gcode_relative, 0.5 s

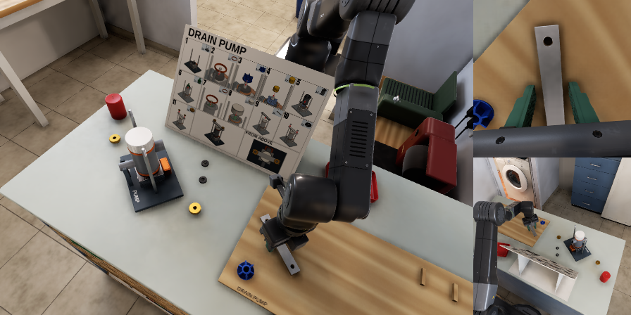R 694 184 20, 0 0 -100, -81 59 0, 40. Base. Camera 962 153 646, -55 -22 -80, -48 88 9

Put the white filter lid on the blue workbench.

G91 G1 X0.1 Y-1.1 Z19.5
